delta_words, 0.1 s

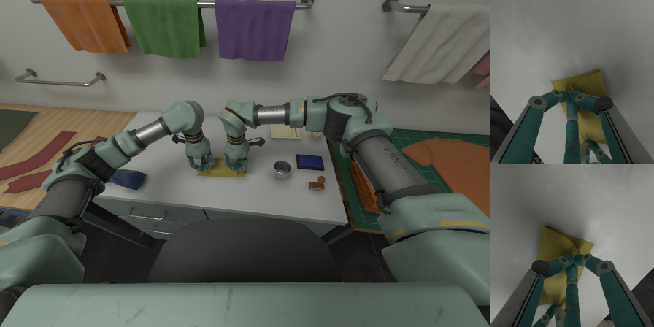R -28 523 394, 0 100 0, -28 0 -96, 0, tips 0 -6 147, 6 7 147, -7 4 144. L -165 523 399, 1 100 -1, -18 1 98, 0, tips 0 5 146, 8 -7 146, -7 -4 143. Base. Head 0 52. Camera 972, 0 79 62, 100 0 0

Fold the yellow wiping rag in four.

R down 7 away 3 open 8t500518489i479485485m514492490 L down 7 away 3 open 5t500484490i480514486m513507492 B500500500
